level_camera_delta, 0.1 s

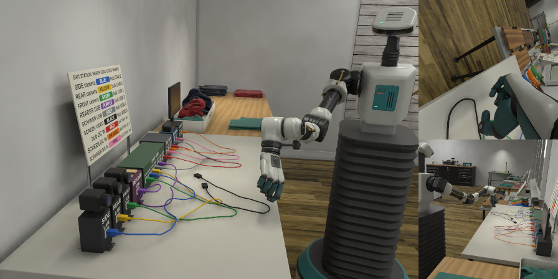R 187 466 948, -35 93 8, 26 18 -95, 17, tips 17 25 106, 17 70 108, 7 43 74, -10 40 66, -21 39 59. Base. Camera 1325, 1 28 96, 100 -2 0

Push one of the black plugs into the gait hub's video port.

R500500500500500500519t502481517i498521517m500499500r500500500l500500500 B500500500
